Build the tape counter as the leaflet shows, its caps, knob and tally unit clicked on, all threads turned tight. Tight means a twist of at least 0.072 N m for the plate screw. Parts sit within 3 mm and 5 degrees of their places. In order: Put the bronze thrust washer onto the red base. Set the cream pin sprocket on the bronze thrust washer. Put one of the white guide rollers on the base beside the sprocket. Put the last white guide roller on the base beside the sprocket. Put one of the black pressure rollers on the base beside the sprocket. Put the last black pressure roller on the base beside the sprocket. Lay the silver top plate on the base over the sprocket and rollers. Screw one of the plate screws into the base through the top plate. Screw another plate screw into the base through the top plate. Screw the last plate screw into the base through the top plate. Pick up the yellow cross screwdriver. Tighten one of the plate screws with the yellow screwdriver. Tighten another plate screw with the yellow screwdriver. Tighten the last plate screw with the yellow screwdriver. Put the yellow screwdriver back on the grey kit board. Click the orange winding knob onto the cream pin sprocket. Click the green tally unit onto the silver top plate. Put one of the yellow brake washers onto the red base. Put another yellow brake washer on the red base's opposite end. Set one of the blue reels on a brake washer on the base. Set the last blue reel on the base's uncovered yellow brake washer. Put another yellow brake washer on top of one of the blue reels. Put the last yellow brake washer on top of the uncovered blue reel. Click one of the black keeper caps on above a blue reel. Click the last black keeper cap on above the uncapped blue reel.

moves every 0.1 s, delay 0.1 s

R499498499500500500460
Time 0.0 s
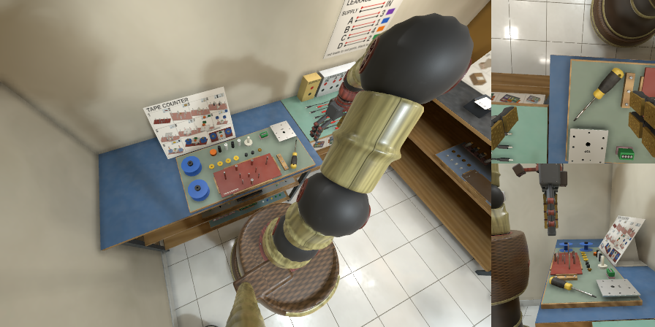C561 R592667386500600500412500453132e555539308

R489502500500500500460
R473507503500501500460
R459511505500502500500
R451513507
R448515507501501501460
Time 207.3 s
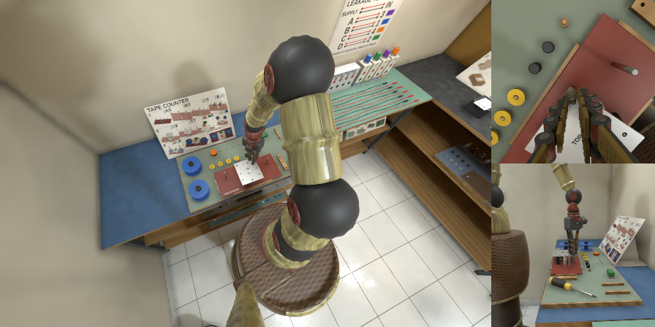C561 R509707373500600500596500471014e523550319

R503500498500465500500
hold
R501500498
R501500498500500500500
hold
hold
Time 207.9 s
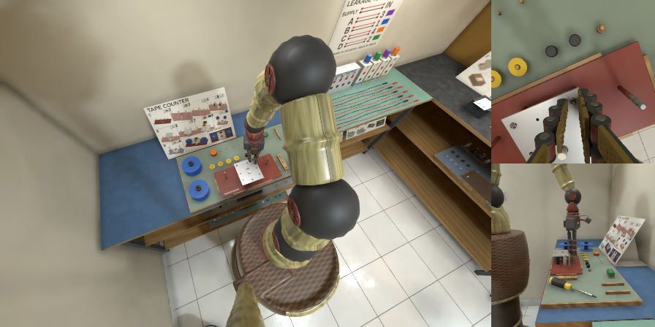C561 R510707373500600501600500502014e523550319

R501500498500501500493
hold
hold
hold
hold
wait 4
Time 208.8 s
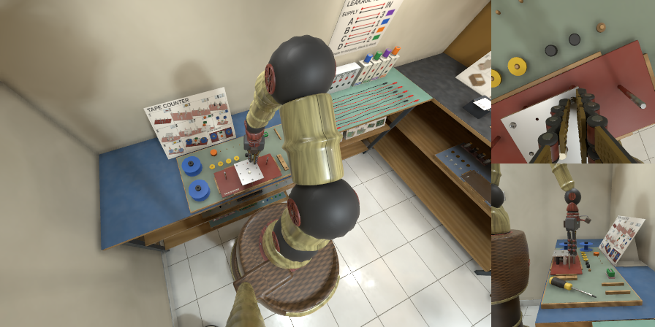C561 R510707373500600501600500501008e523550319

hold
R500499499500504500497
R500499499500523500500
R499499500500544500500
R498499500500554500500
R499499501500556500500
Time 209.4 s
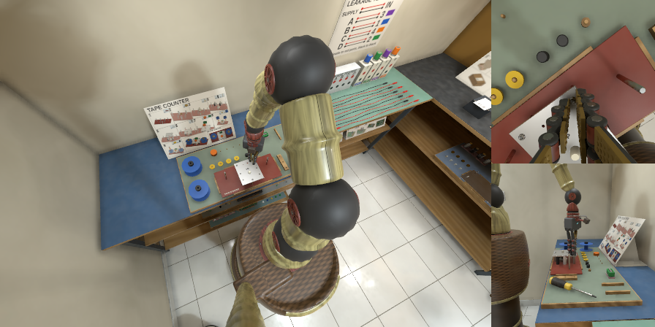C561 R509707373500600500591500459008e523550319

R499499501500556500500
R500499502500555500500
R500499502500555500500
R501499502500555500500
R502499502500555500500
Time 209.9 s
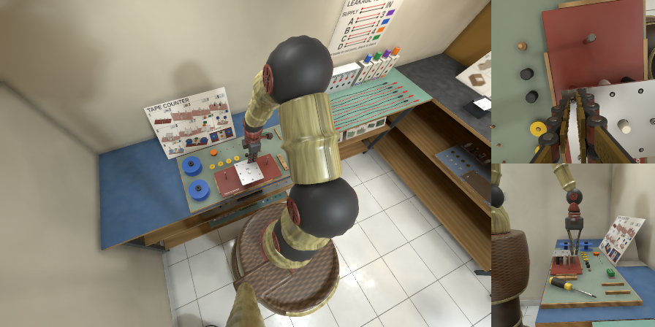C561 R508707374500600500509500400008e523550320

R502499502501555500500
R503499501501556500500
R503499501500555500500
R504499501500555500500
R504499500500555500500
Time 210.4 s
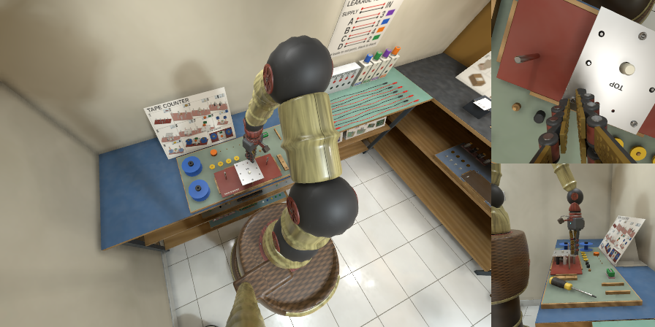C561 R509707376500600500419500442008e523550321

R504499499500555500500
R504499499500555500500
R504499498500555500500
R503499497500555500500
R503499497500555500500
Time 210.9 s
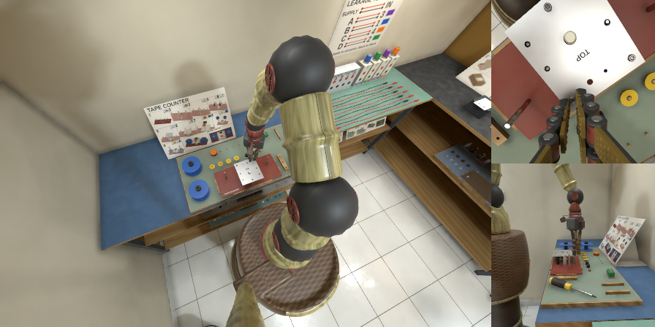C561 R510707376500600501409500541008e524550320

R502499497500555500500
R502499496500555500500
R501499496500555500500
R500499496500555500500
R500499496500555500500
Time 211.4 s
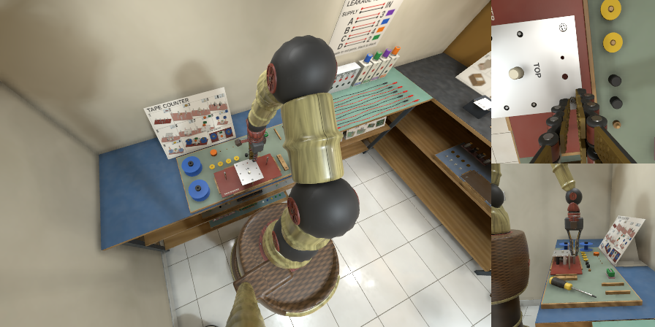C561 R511707375500600501490499599008e524550320

R499499496500555500500
R499499497500551500500
R499499498500532500500
hold
R500499499500502500500
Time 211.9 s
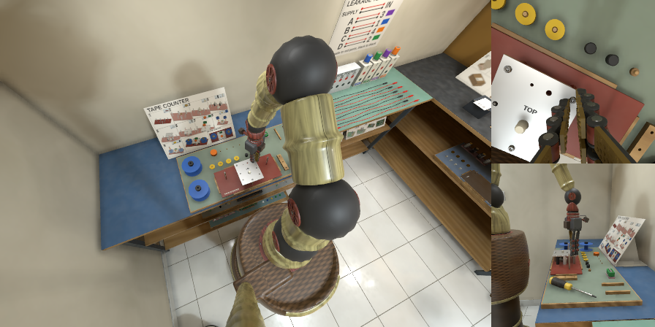C561 R511707374500600501565499576008e524550319

hold
hold
R500499499500500501507
hold
hold
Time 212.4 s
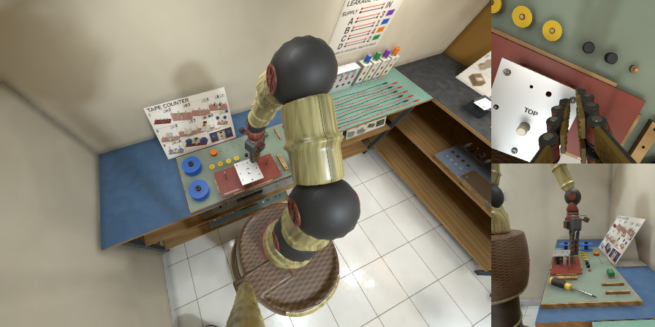C561 R511707374500600501565500576008e524550319

hold
hold
hold
hold
R501497500
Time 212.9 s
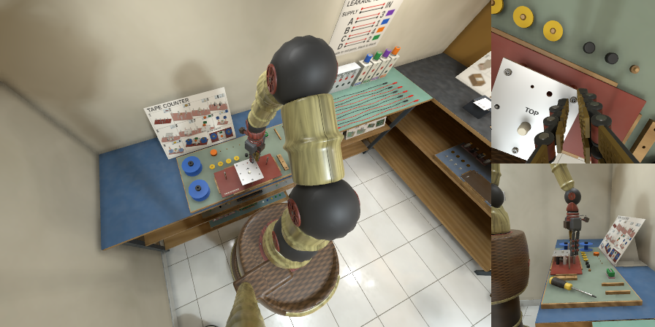C561 R511707374500600501565500576014e524550319

R501492500500499500534
R502485500500498500500
R506480500500494500500
R517479500500484499500
R526481502500474499500
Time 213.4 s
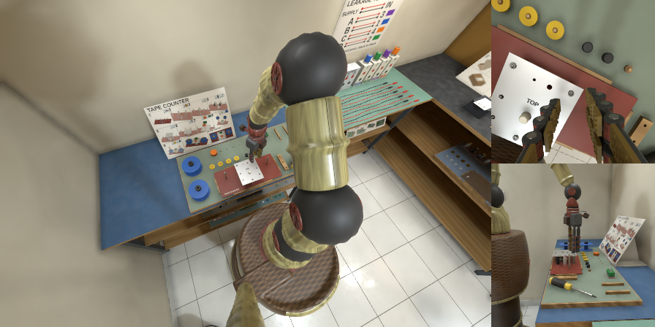C561 R514700374500600501555499583042e527546314

R531487503499469499500
R532493503499468499500
R532498503499468498500
R532499503500467498500
R532500502500467498500
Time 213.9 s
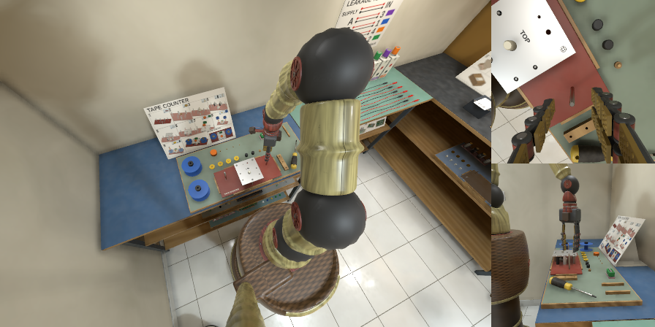C561 R531697376502600500498500600049e534544313

R532500502500468498500
R531499502500468498500
R531499502501467498500
R531500502501467498500
R531500502501468499500
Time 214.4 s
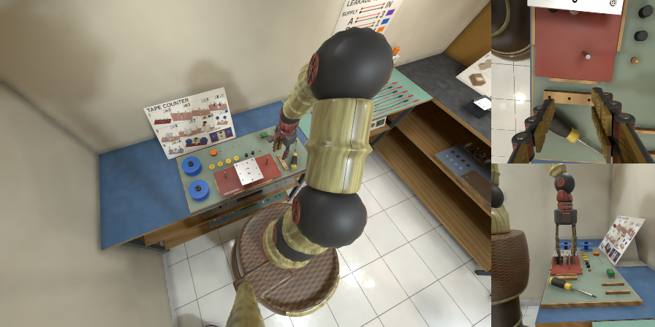C561 R548697378503600503440500580049e540545314

R531502503501468499500
R532505503501468498500
R531512503502468498500
R528519502502470499500
R520525500501478499500
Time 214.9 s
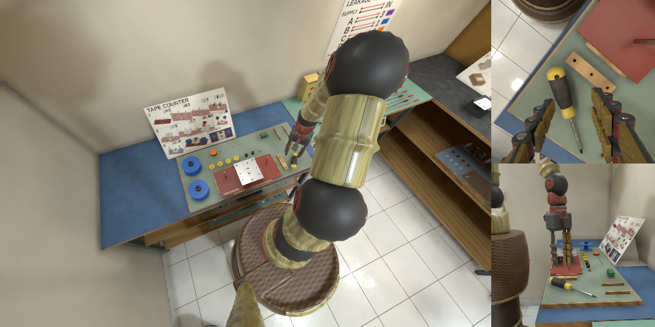C561 R565703380501600507405499532049e549548319

R511525499501488499500
R503515499500495499500
hold
hold
R500498498
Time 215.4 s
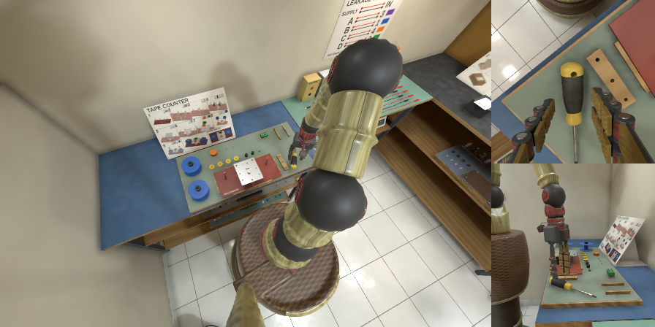C561 R568710380501600507402500522049e552552323

hold
hold
R500506499
R500514498
R499518498501500500500
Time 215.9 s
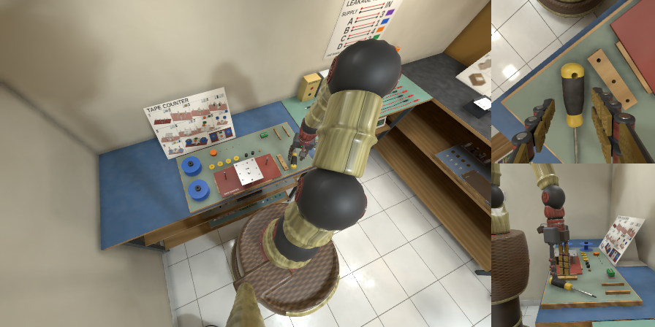C561 R568714380501600506402500522049e553555326

R499517499
R500514498
R500511498
R500505499
hold
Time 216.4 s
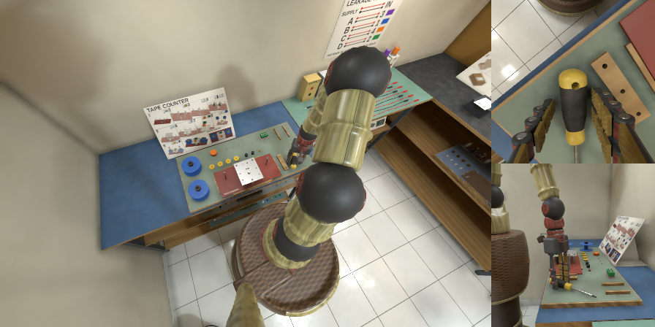C561 R568722380501600507402500522049e554559330

hold
R499498499500500500460
R499498499500500500460
R500498499500500500460
hold
hold
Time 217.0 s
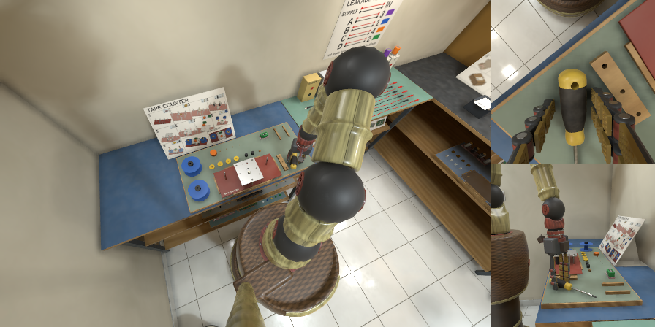C561 R568721380501600507402500522044e554559330

R499498499500500500460
R499498499500500500463
R500499499
hold
hold
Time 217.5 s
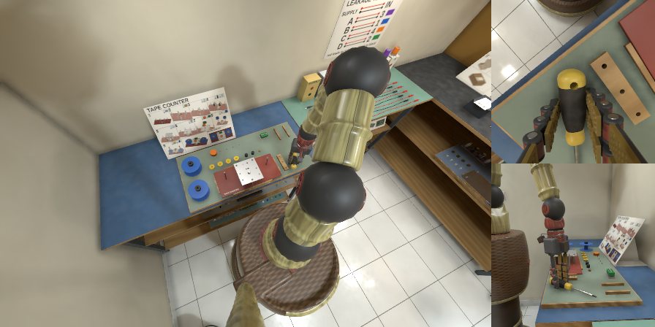C561 R568721380501600507402500522032e554559330

hold
hold
R498486499499501500500
R495473499497503502500
R487465498492508505500
R478465496487513509500
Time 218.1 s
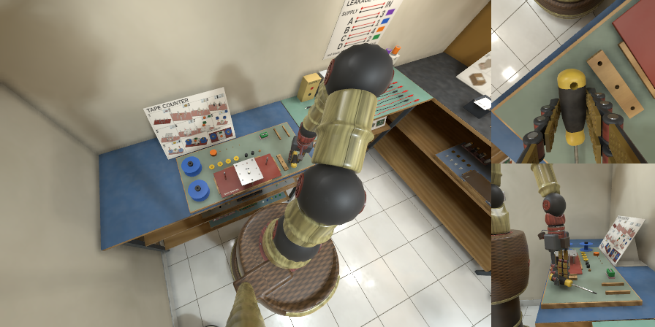C561 R566714380499600504403498525032e552554326

R473468498484515511500
R471473499483516513500
R470475498483516514500
R470474497483516514500
R470473497482515515500
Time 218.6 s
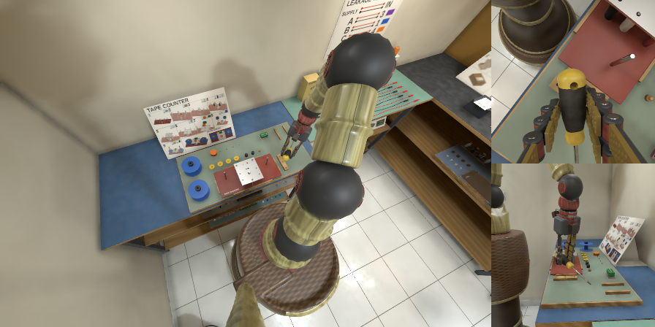C561 R552699379476595478416491553032e552554330

R469474497482514516500
R469475497482514517500
R469474497482513517500
R468474497482512518500
R468474498482511518500
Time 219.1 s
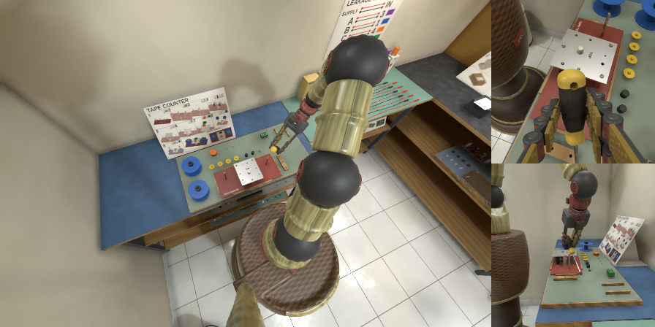C561 R535686378444572459435492575032e555560339

R468473497482510519500
R468472497483509520500
R468473497483508521500
R469475498484507521500
R475484499486505518500
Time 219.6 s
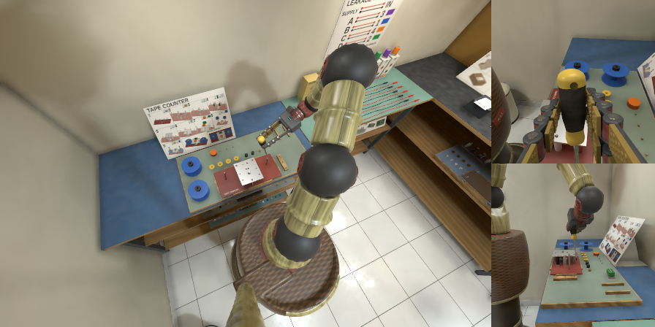C561 R518672377418533453449498586032e557569347

R481494499490503513500
R489498498494502508500
hold
hold
hold
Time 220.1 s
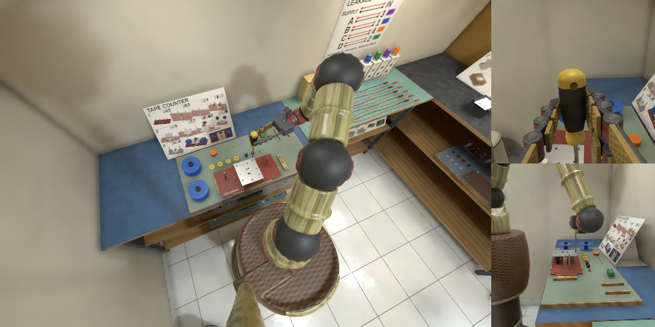C561 R511670377412513453453501588032e557575351

hold
hold
R498499499
R498499498
hold
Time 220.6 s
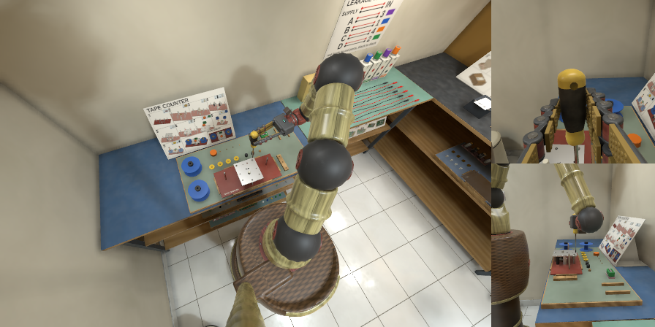C561 R511670377412513453453501588032e557575351

hold
hold
R501501495
R501503492
R500503493
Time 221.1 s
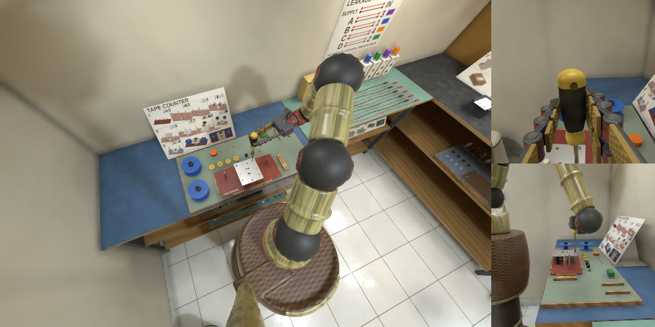C561 R511671375412513454453501588032e558575351

R499502496501500500500
R498502498
R498502498
R498501498
R499502498
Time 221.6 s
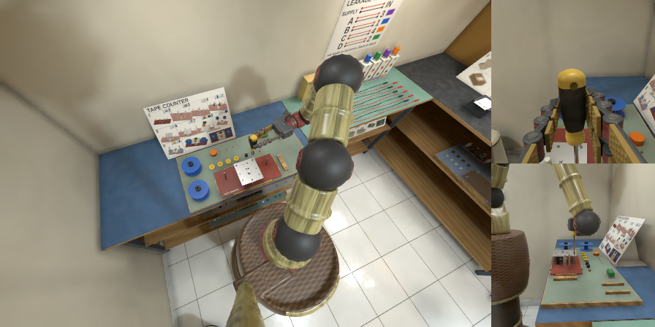C561 R511672375412513454453501588032e557576352

R499503498500502500500
R499504498500504500500
R499504497500509499500
R499504497500513499500
R499503497499515499500
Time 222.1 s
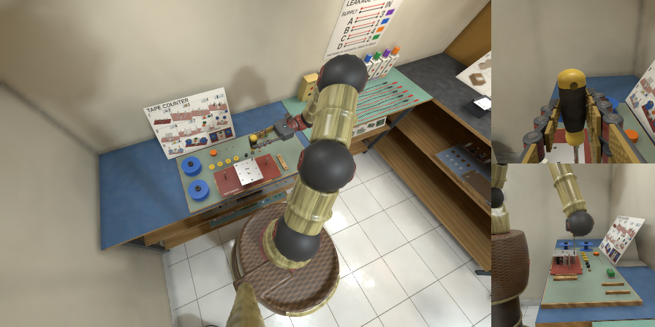C561 R511673375407513465465500594032e560574349

R499503497499516499500
R499503497499516499500
R500503497499515499500
R500503497499515499500
R499503497499516499500
